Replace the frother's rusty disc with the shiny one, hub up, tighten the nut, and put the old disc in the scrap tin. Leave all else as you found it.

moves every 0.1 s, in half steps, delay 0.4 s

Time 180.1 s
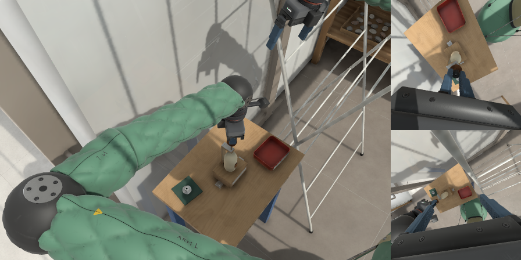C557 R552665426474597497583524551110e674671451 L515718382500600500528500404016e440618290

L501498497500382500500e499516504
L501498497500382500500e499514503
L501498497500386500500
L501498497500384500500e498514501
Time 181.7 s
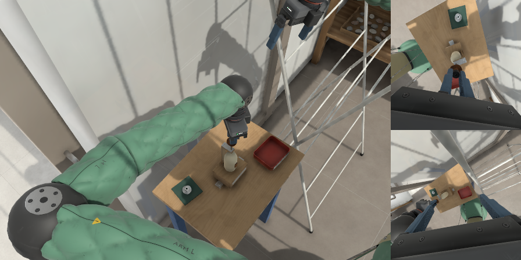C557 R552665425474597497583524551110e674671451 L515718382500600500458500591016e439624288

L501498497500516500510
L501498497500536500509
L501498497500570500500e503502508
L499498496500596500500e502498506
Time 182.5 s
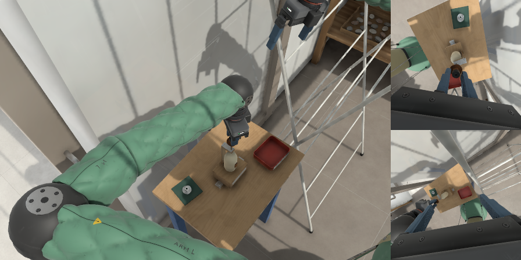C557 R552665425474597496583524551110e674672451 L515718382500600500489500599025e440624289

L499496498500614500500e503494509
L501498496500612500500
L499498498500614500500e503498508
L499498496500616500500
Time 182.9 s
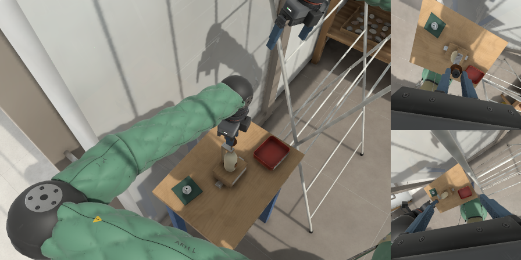C557 R552665425474597497583524551110e674672451 L515718382500600500564500577025e440621289

L499496498500614500500e503498508
L501496497500612500500
L501498497500614500500e503498509
L501498496500612500500
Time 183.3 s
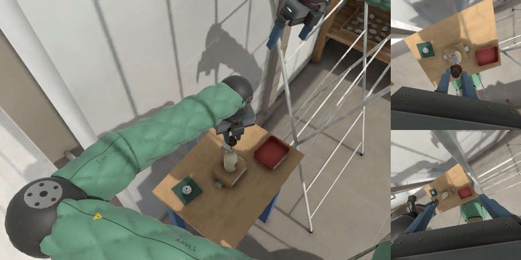C557 R552665425474597497583524551110e674672451 L515718382500600500600500506025e440620289

L499498496500612500500e503498508
L499498496500616500500
L499498498500612500500e503498509
L501498497500612500500
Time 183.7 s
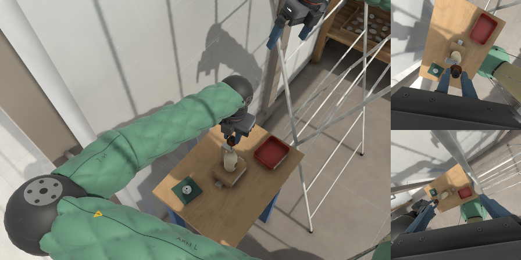C557 R552665425474597497583524551110e674672451 L515718382500600500574500433025e440619290

L501496497500614500500e503500508
L501496496500614500500
L499496498500614500500e503500508
L499498498499612498500
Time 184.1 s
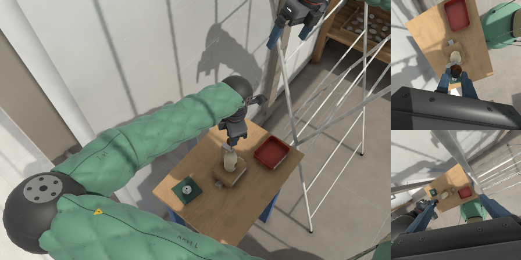C557 R552665425474597497583524551110e674672451 L515718382500600500502500400025e441617290

L501498497499614498500e503500508
L501498496500614500500
L501498496502614499500e502502506
L501498496502614499500
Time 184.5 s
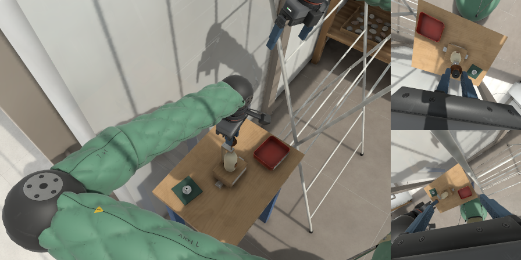C557 R552665425474597497583524551110e674672451 L515718382500600500429500429025e441616291

L499498498500616500500e503500509
L499498498500606500475
L499496498500568500500
L501496497500522500500
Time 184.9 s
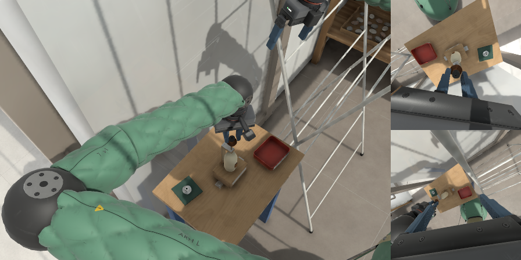C557 R552665426474597497583524551110e674672451 L515718382500600500400500504025e441615291

L501496497500462500500e499504504
L501496497500412500500
L501496497500386500500e499508503
L501496497500382500500
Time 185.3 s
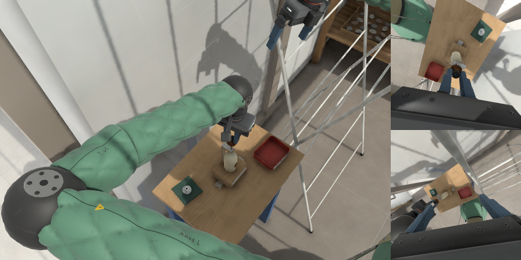C557 R552665426474597497583524551110e674672451 L515718382500600500414500551017e441615291

L501496497500384500500e502508506
L501496497501384502500
L501496497501382502500e499510504
L501496497500382500500
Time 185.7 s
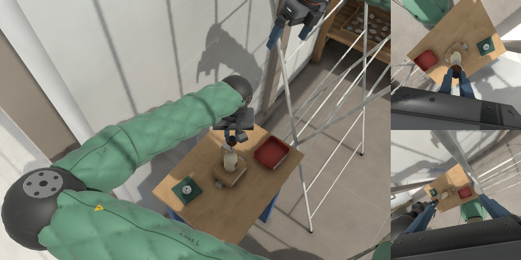C557 R552665425474597497583524551110e674672451 L515718382500600500401500483017e441616291

L501496497500380500500e499510503
L501496497500384500500
L501496497500384500500e503510508
L501496497500382500500
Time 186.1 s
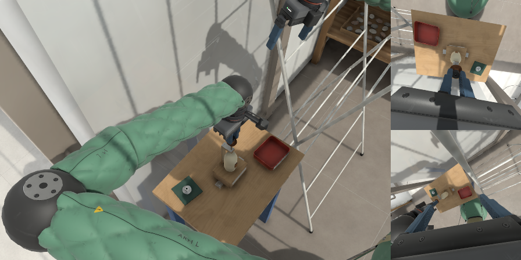C557 R552665425474597497583524551110e674672451 L515718382500600500446500416017e441617290

L501496496500382500500e502512506
L501496496498382501500
L501496496498382501500e499512504
L501496496500382500500
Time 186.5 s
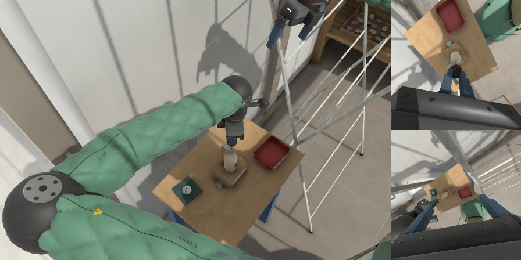C557 R552665425474597497583524551110e674672451 L515718382500600500525500403017e441618290

L501496497500384500500e499512503
L501496496500382500500
L501496496500384500500e502512506
L501496496500382500500
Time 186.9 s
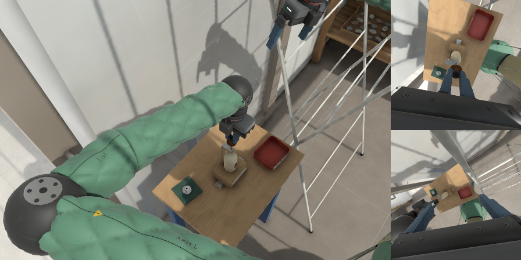C557 R552665426474597497583524551110e674671451 L515718382500600500589500454017e440619290

L501496496500384500500e499510503
L501496496500382500500
L501496497500384500500e503514508
L501496497500384500500
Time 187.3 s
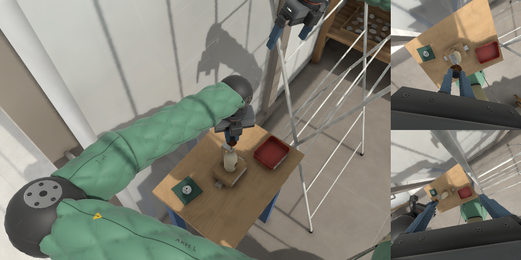C557 R552665426474597497583524551110e674672451 L515718382500600500594500535017e440620289

L501496497500384500500e502516506
L501496496500382500500
L501496496500382500500e502514506
L501496497500390500500
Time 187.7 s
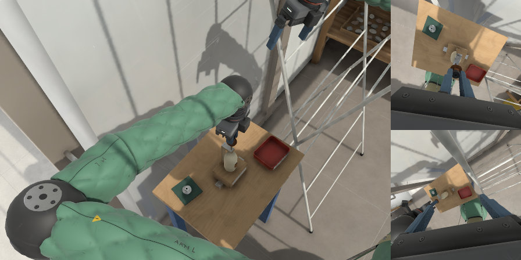C557 R552665425474597497583524551110e674672451 L515718382500600500538500593017e440622289

L501496497500430500500
hold
hold
hold
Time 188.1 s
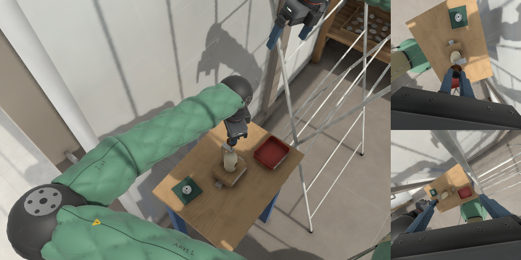C557 R552665425474597497583524551110e674672451 L515718382500600500458500591017e439624288

L501496497500516500510e503500508
L501496497500536500508
L501496497498568501500
L501498496498596501500e503500509
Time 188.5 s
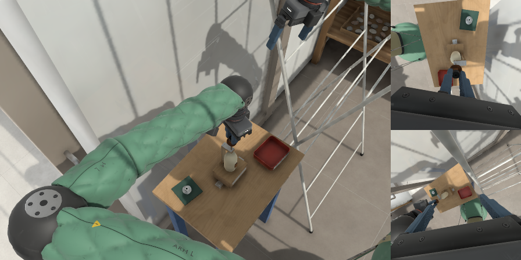C557 R552665425474597497583524551110e674672451 L515718382500600501447500585017e439625288

L499498496499610498500e503492508
L499498498499612498500
L499496498502614499500
L501500496500612500500e503500508
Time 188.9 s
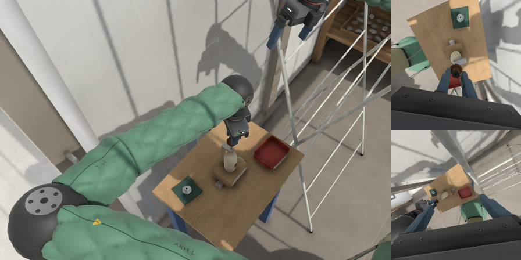C557 R552665425474597497583524551110e674672451 L515718382500600500489500599025e440623289

L501498496500614500500
L501496497500614500500e503496508
L499496498500614500500
L499496498500616500500e503496509
